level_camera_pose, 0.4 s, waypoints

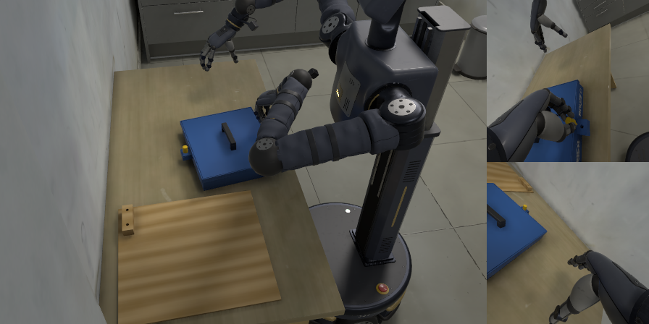R -80 877 1444, 0 100 0, -91 0 -42, 96, tips 15 -12 123, 21 102 125, 4 107 125, -13 107 121, -28 104 102. L 93 932 1196, -1 100 -1, 75 0 -67, 8, tips 15 -36 125, 21 -58 125, 4 -60 125, -12 -53 122, -27 -55 109. Base. Camera 1040, 0 69 73, 100 0 0
R480719611500600500409500458096t500500500i500500500m500500500r500500500l500500500 L523733549499600499575500433008t500500500i500500500m500500500r500500500l500500500 B500500500

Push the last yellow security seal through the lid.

Ri500504499m500501499l500499500 L523735549500600500575500434000t500492498i500504499m500504498
